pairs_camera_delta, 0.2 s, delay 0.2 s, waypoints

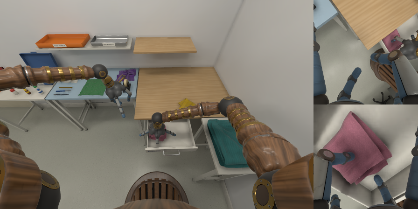R 4 265 982, -1 61 79, 0 79 -61, 80, tips 0 -53 178, 146 0 157, 0 47 179, -140 0 163. L -243 -26 865, 26 55 79, 94 -32 -9, 44, tips 0 32 179, 146 0 158, 0 -32 179, -146 0 157. Base. Head 0 52. Camera 1658, 0 -61 -79

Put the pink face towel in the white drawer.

R: position x=+0 y=-9 z=-12 rotation rx=+0.4 ry=+0.6 rz=+0.2 grip=-3 thumb thumb_x=+0 thumb_y=+3 thumb_z=+1 index index_x=+0 index_y=+0 index_z=+0 middle middle_x=+0 middle_y=+0 middle_z=+0 ring ring_x=-6 ring_y=+0 ring_z=-6 | L: position x=+1 y=+0 z=+0 rotation rx=+0.2 ry=-0.3 rz=+0.9 grip=+1 thumb thumb_x=+0 thumb_y=+0 thumb_z=+0 index index_x=+1 index_y=+0 index_z=+0 middle middle_x=+0 middle_y=+0 middle_z=+0 ring ring_x=+1 ring_y=+0 ring_z=+0 | base forward=+0 left=+0 turn_left=+0.0 | head pan=+0.1 tilt=+0.0
